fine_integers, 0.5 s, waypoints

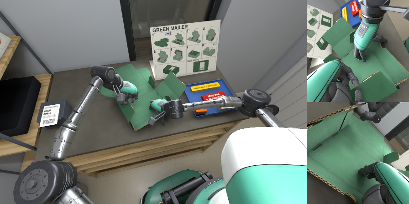R 490 22 18, -1 -1 -100, 98 19 -1, 96, tips 16 -12 123, 21 104 125, 4 107 125, -12 107 121, -28 103 103. L 549 148 121, -3 24 -97, -18 95 25, 0, tips 17 -34 106, 20 -49 107, 6 -45 63, -10 -43 56, -22 -42 51. Base. Camera 175 176 679, 51 -21 -84, -38 -93 1
48996,2213,1750,-19952,-24188,223,9600,1552,-1169,12281,2083,10445,12464,412,10672,12487,-1231,10718,12148,-2770,10306,10295,54900,14831,12056,2796,-30949,-3885,0,1711,-3420,10639,1952,-4921,10733,650,-4476,6273,-970,-4314,5576,-2215,-4201,5115,0,0,0

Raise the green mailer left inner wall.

48824,2330,964,-19672,-24090,623,9600,1482,-1253,12306,2152,10547,12472,705,10175,12626,-1219,10734,12160,-2784,10372,10199,55000,14957,11403,2674,-30882,-3737,8831,1503,1043,12361,1966,-10042,12565,386,-9764,12534,-1310,-9084,12302,-2487,-7137,10615,-1,-1,0
